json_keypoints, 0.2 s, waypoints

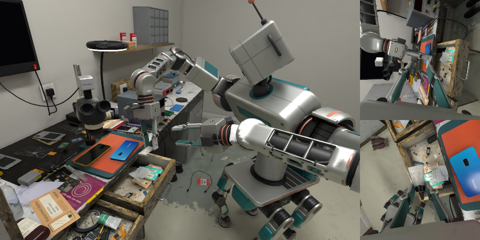R 699 -84 200, -2 24 -97, 57 -80 -20, 33. L 625 37 293, 46 -82 -34, -17 30 -94, 44. Camera 893 609 654, -39 -82 -43, -91 41 3
{"right": {"points": [701.3, -111.7, 316.6, 684.1, -62.5, 205.3, 713.9, -104.5, 194.6]}, "left": {"points": [569.3, 135.5, 334.3, 619.8, 47.0, 263.4, 630.4, 28.0, 323.2]}}

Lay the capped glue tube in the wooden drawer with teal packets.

{"right": {"points": [729.8, -69.8, 268.6, 716.8, -38.8, 150.7, 750.0, -75.9, 147.9]}, "left": {"points": [560.8, 149.6, 344.5, 610.8, 61.0, 273.4, 621.4, 41.8, 333.2]}}
